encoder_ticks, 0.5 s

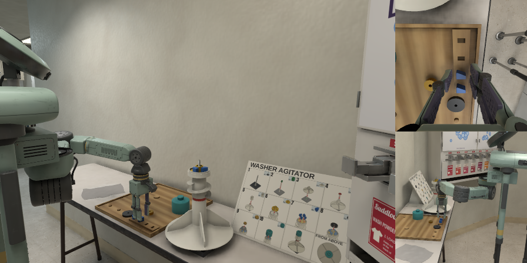R joints -73 100 88 136 82 84 21, 559 28 801, 0 0 -100, -99 -12 0, 36. Torso joints 598. Base. Camera 7 -867 1305, 69 71 -16, 72 -70 0
1216,3188,3054,3593,2977,3005,2287,36,598,0,0,2048

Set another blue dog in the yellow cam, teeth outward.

1220,3179,3080,3594,3002,2994,2284,16,598,0,0,2048
